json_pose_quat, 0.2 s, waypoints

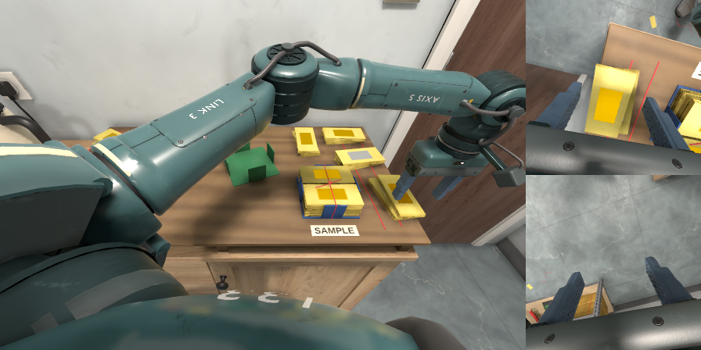R 252 -399 1039, 1 0 -100, 87 50 1, 76. L 526 -49 930, 0 1 -100, -59 80 1, 76. Base. Head 35 45. Camera 96 47 1281, 58 41 -71, 57 -82 0
{"right": {"position": [0.252, -0.399, 1.039], "rotation": [0.005, 0.500, 0.866, 0.003], "gripper": 0.076}, "left": {"position": [0.526, -0.049, 0.930], "rotation": [0.004, -0.313, 0.950, 0.004], "gripper": 0.076}, "base": [0.000, 0.000, 0.000], "head": [0.610, 0.785]}

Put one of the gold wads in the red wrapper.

{"right": {"rotation": [0.003, 0.494, 0.870, 0.003]}, "left": {"position": [0.522, -0.054, 0.891], "rotation": [0.000, -0.317, 0.948, 0.017], "gripper": 0.072}}
